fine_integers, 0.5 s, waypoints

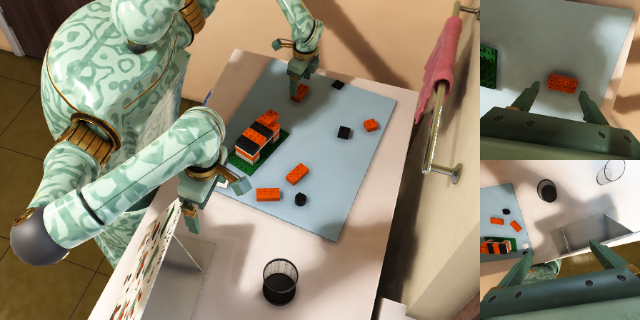R 442 -266 1052, 0 0 -100, 0 -100 0, 110. L 436 381 749, -1 -1 -100, 20 98 -1, 76. Base. Camera 701 -678 1868, -24 53 -82, 92 38 -2
44199,-26573,105176,-31414,-1,19,11000,43630,38113,74857,-3099,-31167,128,7551,0,0,0

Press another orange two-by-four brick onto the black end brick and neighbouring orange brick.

44209,-26590,105147,-31419,-2,14,11000,43681,38451,73695,-3076,-31218,51,7551,9,0,0
